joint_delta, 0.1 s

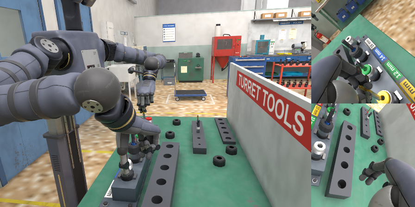R joints 40 70 -31 83 109 -86 -70, 482 -427 229, 0 0 -100, 26 97 0, 60, tips 15 9 125, 23 84 126, 6 84 126, -10 40 66, -21 39 60. L joints 71 42 -84 129 78 -56 -6, 345 20 200, 0 0 -100, 0 100 0, 0, tips 16 -39 124, 24 -55 126, 6 -50 124, -10 -43 56, -22 -42 51. Torso joints 812. Base. Camera 646 -811 494, -27 92 -29, 96 27 -4

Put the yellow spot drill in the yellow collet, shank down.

R500500500500500500500501t500500500i500499500m500500500r500500500l500500499 L499499499500498500501500t501491497i498507497m500502499r500500500l501500500 B500500500
